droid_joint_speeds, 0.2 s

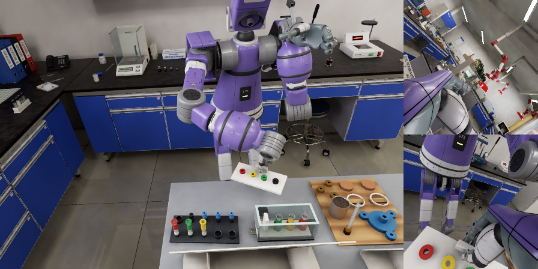R joints 93 23 -97 74 122 -87 -90, 402 -55 994, -11 -13 -99, -76 65 0, 7, tips 14 31 125, 24 53 125, 6 53 125, -10 42 56. L joints 68 -11 -21 133 -11 -97 100, 456 4 1468, 67 -73 7, -73 -68 -4, 96, tips 15 12 123, 21 -106 124, 4 -106 125, -13 -107 122. Torso joints 523. Base. Camera 1079 -380 1670, -81 13 -58, 20 98 -7

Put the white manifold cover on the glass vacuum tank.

[0.03, 0.22, -0.03, 0.24, 0.07, 0.44, 0.56, 1.00, 0.000, 0.000, 0.000, 0.000, 0.000, 0.000, 0.000, 0.000, 0.000, 0.000, 0.000, 0.000, -0.01, 0.00, 0.00, 0.00, 0.00, 0.01, 0.00, 0.00, 0.000, 0.000, 0.000, 0.000, 0.000, 0.000, 0.000, 0.000, 0.000, 0.000, 0.000, 0.000, 0.001, 0.000, 0.000, 0.00]
